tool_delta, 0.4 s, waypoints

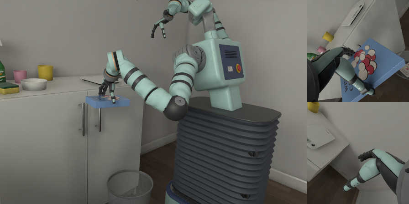R 26 -53 1410, 0 100 0, -73 0 68, 81, tips 13 -10 103, 18 89 104, 3 90 105. L -183 245 950, -1 100 0, 59 0 -81, 81, tips 13 20 98, 17 -99 98, 4 -98 101. Camera 1039, 2 25 97, 100 -7 0

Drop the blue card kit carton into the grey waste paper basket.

R500500500500500500500 L531497597499501504500t500475507i499519506m501511502
